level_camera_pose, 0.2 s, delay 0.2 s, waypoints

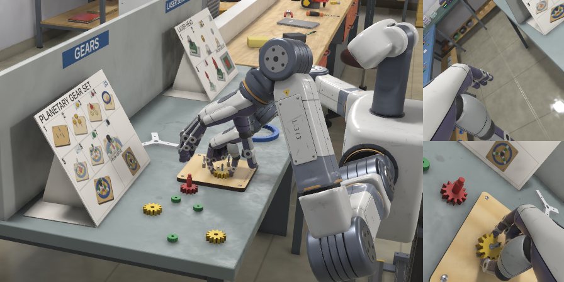R 67 801 1796, 0 100 0, -96 0 28, 22, tips 14 20 124, 15 70 125, 6 45 62, -10 43 56, -22 41 51. L 40 489 1157, 0 100 0, 96 0 -27, 96, tips 15 12 123, 21 -106 124, 4 -106 125, -13 -107 122, -28 -104 102. Camera 828, 2 37 93, 100 -5 0
R517700699500600500404500528022t500500500i500500500m500500500r500500500l500500500 L510622539500600500596500473096t500500500i500500500m500500500r500500500l500500500

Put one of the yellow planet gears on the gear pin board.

R516697699500600500404500528032t501493500i499509500m500499505r500498503l501500500
